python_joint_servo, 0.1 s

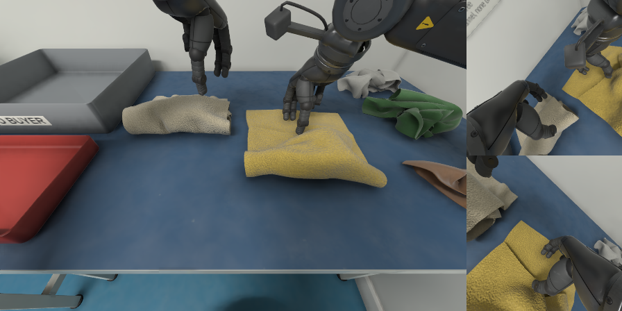R joints 143 35 -94 90 -89 86 -125, 639 -139 804, -23 1 -97, 97 1 -23, 57, tips 15 9 124, 23 82 125, 6 82 125, -10 41 66, -22 39 60. L joints 147 25 -84 85 90 -81 42, 638 38 903, 0 0 -100, -93 37 0, 60, tips 15 -9 125, 23 -84 125, 7 -84 125, -10 -41 66, -21 -39 60. Torso joints 20. Base. Head 0 20. Camera 331 0 1034, 66 0 -75, 0 -100 0
right.servo_j([2.491, 0.606, -1.640, 1.574, -1.560, 1.499, -2.177])
right.gripper.move(0.057)
right.move_thumb(0.015, 0.009, 0.124)
right.move_index(0.023, 0.082, 0.125)
right.move_middle(0.006, 0.082, 0.125)
right.move_ring(-0.010, 0.041, 0.066)
right.move_little(-0.022, 0.039, 0.060)
left.servo_j([2.563, 0.432, -1.472, 1.487, 1.571, -1.421, 0.735])
left.gripper.move(0.060)
left.move_thumb(0.015, -0.009, 0.125)
left.move_index(0.023, -0.084, 0.125)
left.move_middle(0.007, -0.084, 0.125)
left.move_ring(-0.010, -0.041, 0.066)
left.move_little(-0.021, -0.039, 0.060)
torso.move(0.020)
base.move(0.000, 0.000, 0.000)
head.move(0.001, 0.348)

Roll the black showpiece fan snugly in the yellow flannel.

right.servo_j([2.478, 0.595, -1.644, 1.544, -1.574, 1.483, -2.195])
right.gripper.move(0.060)
right.move_index(0.024, 0.084, 0.125)
right.move_middle(0.006, 0.085, 0.126)
right.move_little(-0.021, 0.039, 0.059)
left.servo_j([2.564, 0.431, -1.472, 1.485, 1.571, -1.422, 0.734])
left.move_ring(-0.010, -0.041, 0.067)
left.move_little(-0.021, -0.039, 0.059)
